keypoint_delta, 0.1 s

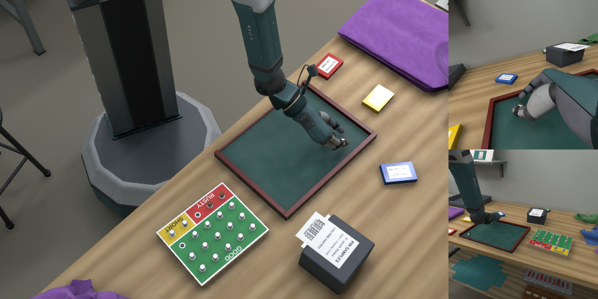R 283 1098 734, 76 64 13, 17 -1 -98, 11, tips 15 28 124, 15 64 125, 6 44 73. Camera 1133, -1 84 54, 100 1 0

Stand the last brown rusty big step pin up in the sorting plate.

R498510500501499504502499495t500500500i500500500m500500500
